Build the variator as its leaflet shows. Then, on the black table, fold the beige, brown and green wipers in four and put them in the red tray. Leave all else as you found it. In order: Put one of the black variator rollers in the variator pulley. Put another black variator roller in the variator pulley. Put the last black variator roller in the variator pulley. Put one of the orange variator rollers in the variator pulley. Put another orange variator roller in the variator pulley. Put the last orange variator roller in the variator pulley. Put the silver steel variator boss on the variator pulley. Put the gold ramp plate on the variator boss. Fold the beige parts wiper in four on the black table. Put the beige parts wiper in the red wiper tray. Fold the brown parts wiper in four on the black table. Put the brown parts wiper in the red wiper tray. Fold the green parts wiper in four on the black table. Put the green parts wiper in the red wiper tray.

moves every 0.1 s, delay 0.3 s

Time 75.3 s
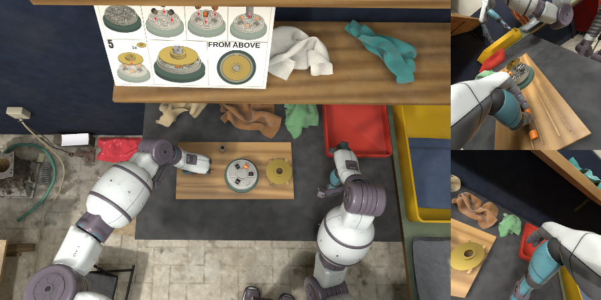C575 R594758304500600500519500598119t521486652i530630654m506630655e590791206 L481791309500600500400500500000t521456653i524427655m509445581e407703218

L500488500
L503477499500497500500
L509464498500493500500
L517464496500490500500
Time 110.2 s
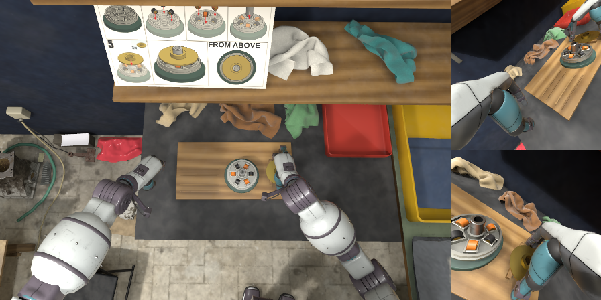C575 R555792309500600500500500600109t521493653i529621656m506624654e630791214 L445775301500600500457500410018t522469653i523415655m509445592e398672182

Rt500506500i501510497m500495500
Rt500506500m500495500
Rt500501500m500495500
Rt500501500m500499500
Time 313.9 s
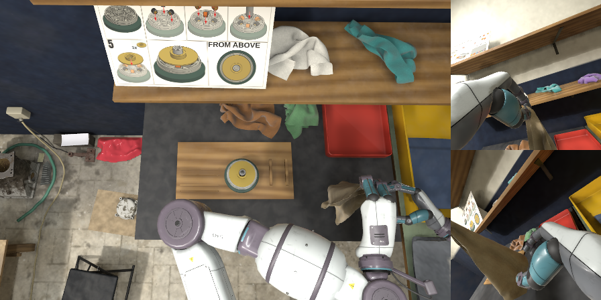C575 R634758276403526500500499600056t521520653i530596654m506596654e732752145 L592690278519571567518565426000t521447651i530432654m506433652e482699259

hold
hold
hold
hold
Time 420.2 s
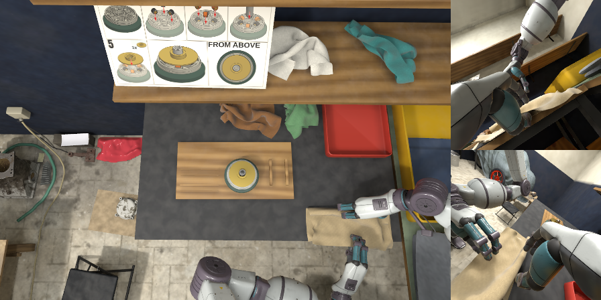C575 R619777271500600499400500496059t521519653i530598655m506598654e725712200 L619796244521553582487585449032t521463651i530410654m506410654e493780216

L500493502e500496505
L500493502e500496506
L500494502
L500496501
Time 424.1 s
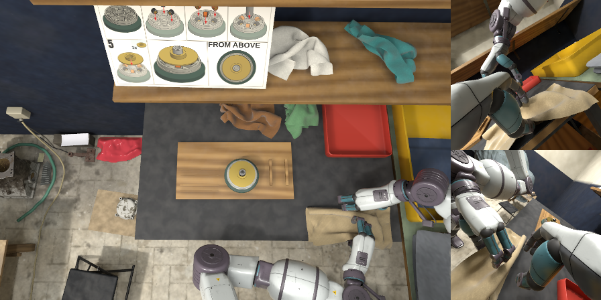C575 R618775278500600499400500496059t521519653i530598655m506598654e722711203 L620790255513584553478554419044t521474653i530410654m506410654e494772226

L500502497t500498500i500504500m500504500
L500501498i500504500m500504500
L499501498t500497500m500505500
L499501498i500504500
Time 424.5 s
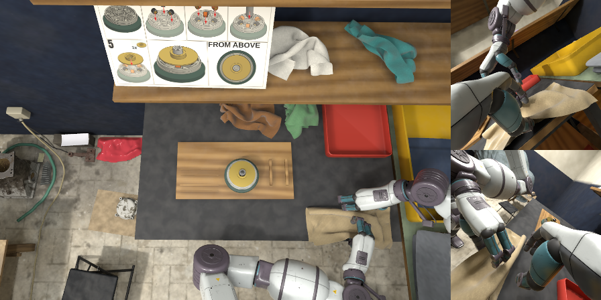C575 R618775278500600499400500496059t521519653i530598655m506598654e722711203 L620791255513585551478553418037t522469653i530411654m506411654e494772226

L499501498i500501500m500501500
L499501498t500491498i500505499m500502499
L500501498t500498500i500501500m500503500
L500502498t500497500i500503500m500504500
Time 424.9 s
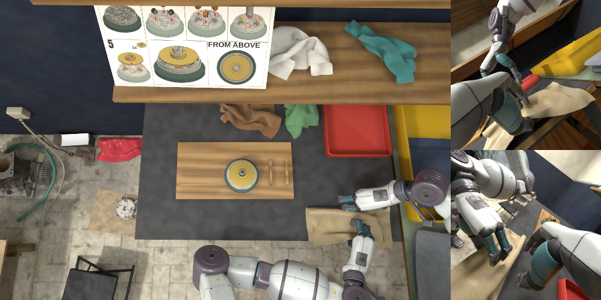C575 R618775278500600499400500496059t521519653i530598655m506598654e722711203 L620791254513585551478553418031t522468653i530415654m506417654e493772225

L500501498t500499501i500502501m500504501
L499501498m500504500
L499501498t500497500i500504500m500505500
L499502498t500496500i500505500
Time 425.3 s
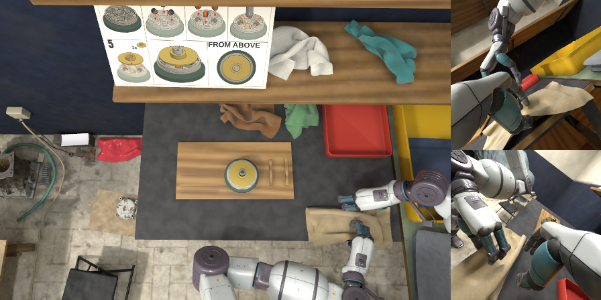C575 R618775278500600499400500496059t521519653i530598655m506598654e722711203 L620792253513585551478553418024t522464653i530418654m506420654e493773225

L500502498t500496500i500505500m500504500
L500502498t500496500i500505500
L500501498t500497499i500502499
L499501497t500490497i500506498m500504499
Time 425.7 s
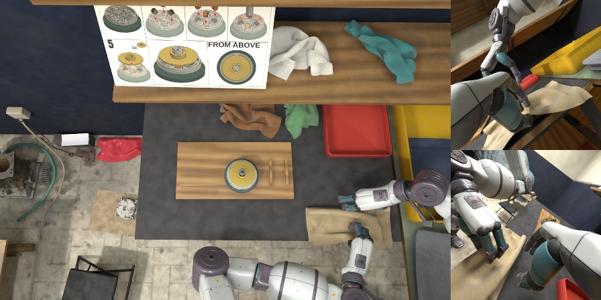C575 R618775278500600499400500496059t521519653i530598655m506598654e722711203 L619792252513585551478553418016t522460653i530423654m506425654e493773224

L499501497t499498500i500502500m500503500
L499502498t499499501i500502501m500504500
Lt500501502i500501502m500504501
L500501499t500498500i500504500m500504500
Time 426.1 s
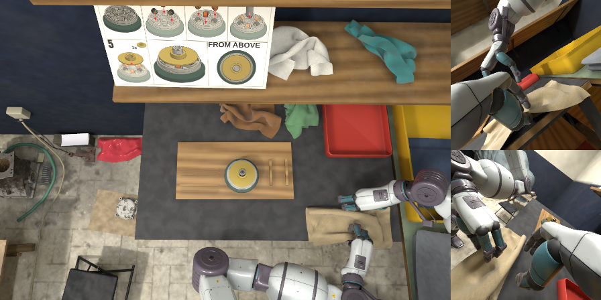C575 R619775278500600499400500496059t521519653i530598655m506598654e722711203 L619793251513585551478553418007t522455652i530428654m506428654e493774224

Lt500496500i500506500m500505500
Lt500495500i500507500m500505500
Li500506500m500505500
Lt500495500i500506499m500504500
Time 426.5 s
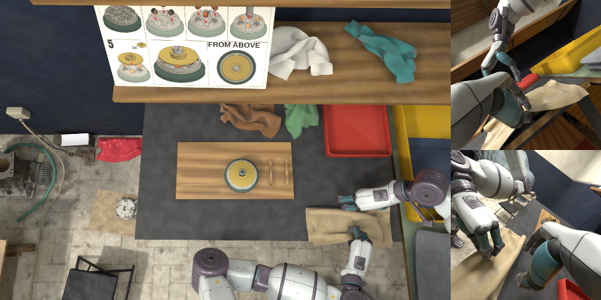C575 R618775278500600499400500496059t521519653i530598655m506598654e722711203 L619793251513585551478553418001t521453653i530430655m506433655e493774223

Lt500493499m500501499
Lt501487496i499511496m500504498
Lt502479492i499515494m501507496
Lt503474490i499519493m501509496
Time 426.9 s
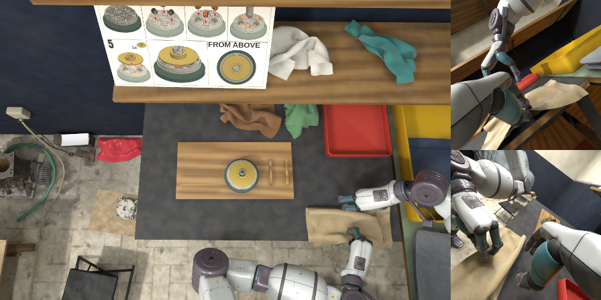C575 R618775278500600499400500496059t521519653i530598655m506598654e722711203 L619793251513585551478553418000t521452654i530435656m506437655e493774223

R500501500 Li499517493
R500503499 L500498500502500499500
R500506498 L499496500504500499500e498498502
R499508496 L499495500506500498500e498498502
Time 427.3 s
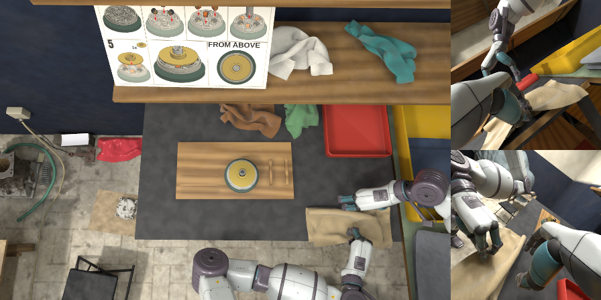C575 R618775278500600499400500496059t521519653i530598655m506598654e722711203 L619793251513585551478553418000t521452654i531438655m506439654e493774223

R499509496 L500493500508500498500
R499510496e501501498 L500494500508500498500
R499508497 L500493500508500498500
R499507497 L499493500508500498500
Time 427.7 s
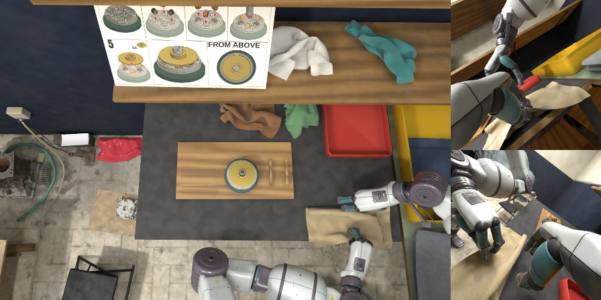C575 R618777277500600499400500496059t521519653i530598655m506598654e722712203 L619792251514582555479557421000t521451654i532437655m506439654e492774224

R499505498 L500495499507500498500
R500503499 L500496500505500499500
L500497501503500499500
L500498501502500499500
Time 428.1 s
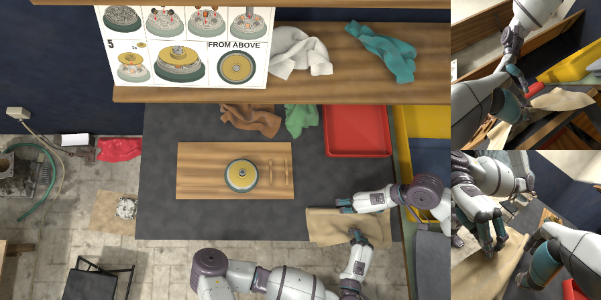C575 R618780275500600499400500496059t521519653i530598655m506598654e722713202 L619789251517575564481566427000t521451654i532437655m506439654e492774223

hold
L500500500501500500500
hold
hold
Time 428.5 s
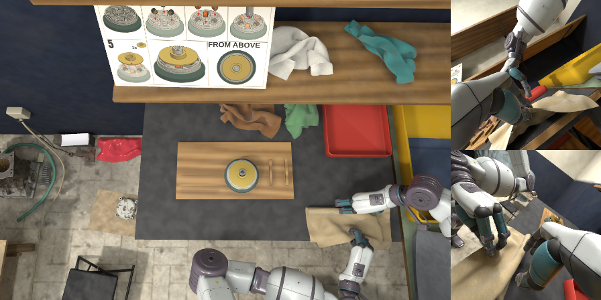C575 R618781275500600499400500496059t521519653i530598655m506598654e722713202 L619787251518571568482570431000t521451654i532437655m506439654e492774223

hold
hold
hold
hold
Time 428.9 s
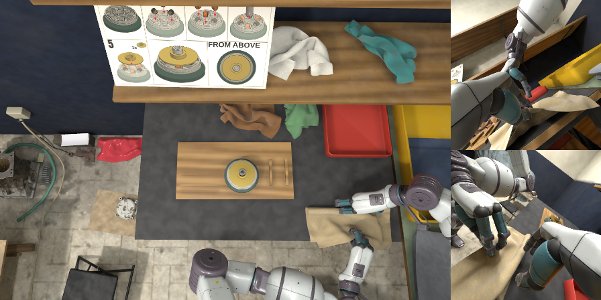C575 R618781275500600499400500496059t521519653i530598655m506598654e722713202 L619787251518571568482571432000t521451654i532437655m506439654e492774223

R500502496498500500500
R500503493495500500500
R500505490492500500500
R500506489490500500500
R500508489488500500500
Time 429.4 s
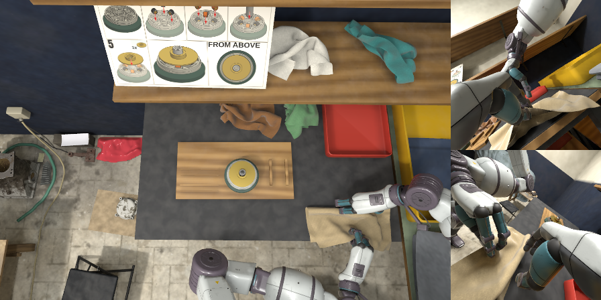C575 R618781275500600499400500496059t521519653i530598655m506598654e722713202 L619787252518571568482571432000t521451654i532437655m506439654e492774223

R501509490488500500500
R500509493489500500500
R499510495492500500500e494503507
R499511496495500500500
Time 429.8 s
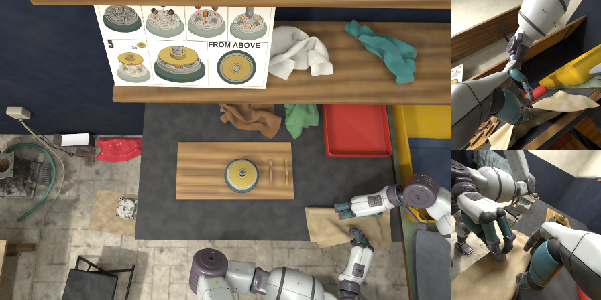C575 R618783270500599486400499496059t521519653i530598655m506598654e721715203 L619787251518571568482571432000t521451654i532437655m506439654e492774223

R501512496
R501511497
R500511499 L500500501
R500509503 L500501502
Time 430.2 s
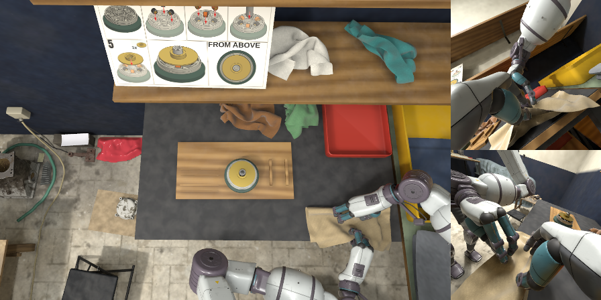C575 R618787267499597474400498496059t521519653i530598655m506598654e719717205 L619787251518571568482571432000t521451654i532437655m506439654e492774223

R500507506 L500502503
R500504509 L500502503e499496503
R500503510502500500500 L500502502
R500501510504500500500 L500501502
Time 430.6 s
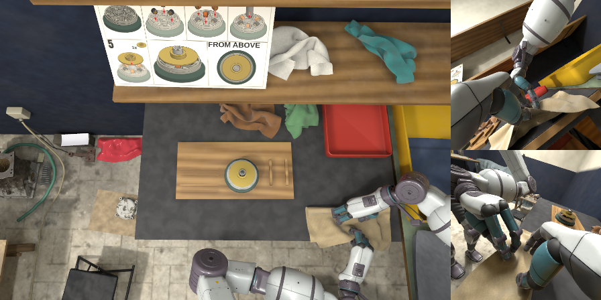C575 R618792266499596474400498497059t521519653i530598655m506598654e718720205 L619787252518571568482571432000t521451654i532437655m506439654e491774223

R500502509506500500500 L500502502
R500500509506500500500 L500501503
R500500509507500500500 L500502502
R500500509507500500500 L500502502
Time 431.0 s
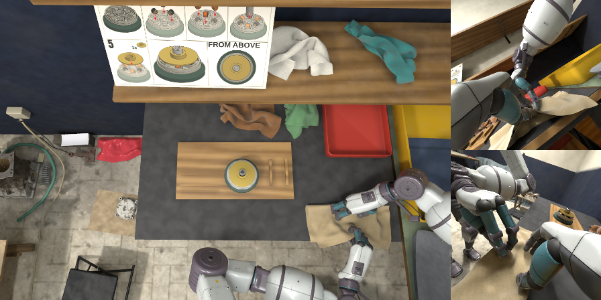C575 R618793270499597476400498497059t521519653i530598655m506598654e716720206 L619788253518571568482571432000t521451654i532437655m506439654e491773223

R500500509507500500500 L500501502
R500500508505500500500 L500501502
R499500506504500500500
L500501501
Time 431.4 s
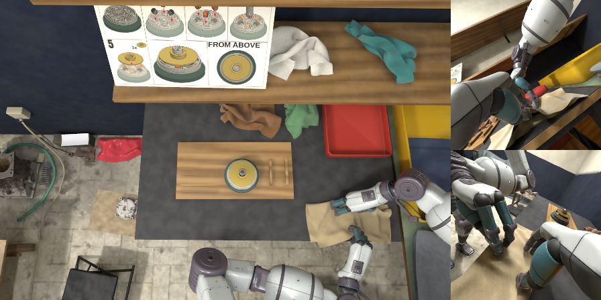C575 R618793274499599485400499496059t521519653i530598655m506598654e717720206 L619789254518571568482571432000t521451654i532437655m506439654e491773223

R500500502
R500500501501500500500
hold
hold
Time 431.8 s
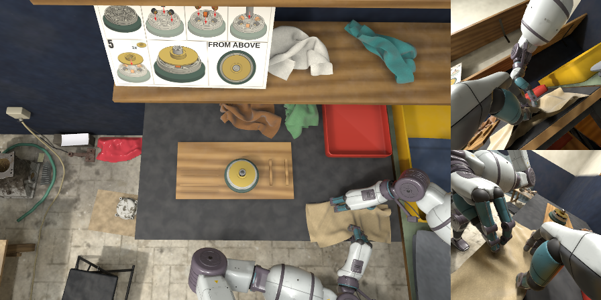C575 R618793277499600490400499496059t521519653i530598655m506598654e717720206 L619789254518571568482571432000t521451654i532437655m506439654e491773223

hold
R501500499502500500500e503496498 L500500498
R501499497504500500500 L500500495
R501499496506500500500 L500500493
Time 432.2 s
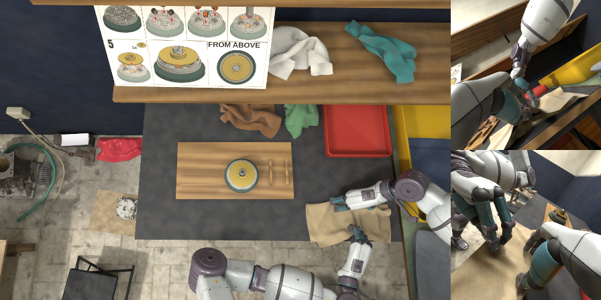C575 R618793277499600491400499496059t521519653i530598655m506598654e717720206 L619789254518571568482571432000t521451654i532437655m506439654e491773223

R501500495505500500500 L500500493
R502500497504500500500 L500500495
L500500497
R500502500501500500500
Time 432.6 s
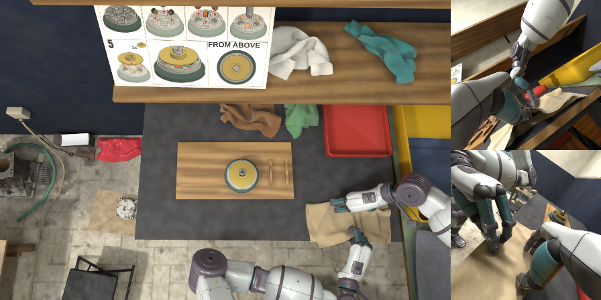C575 R618793276500600498400500496059t521519653i530598655m506598654e720719203 L619789252518571568482571432000t521451654i532437655m506439654e491774223

R500504500
R500505500
R500505500
R500505500
